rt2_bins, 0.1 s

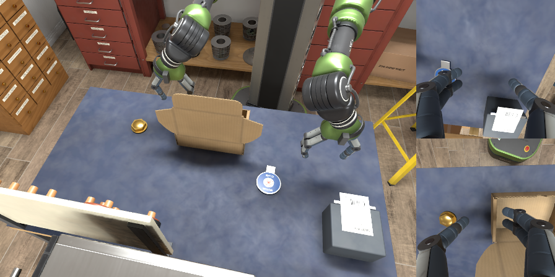R 579 -145 118, 0 1 -100, -35 94 1, 58, tips 0 -38 145, 12 37 147, -12 37 147. L 570 326 113, 1 -3 -100, -33 94 -3, 82, tips 0 50 146, 12 -49 147, -12 -49 147. Base. Camera 1048 256 764, -48 -30 -83, -47 88 -4

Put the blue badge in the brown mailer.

0 129 127 127 128 128 128 136 128 128 128 128 128 128 128 128 128 129 127 128 128 128 128 87 128 128 128 128 128 128 128 128 128 141 120 123
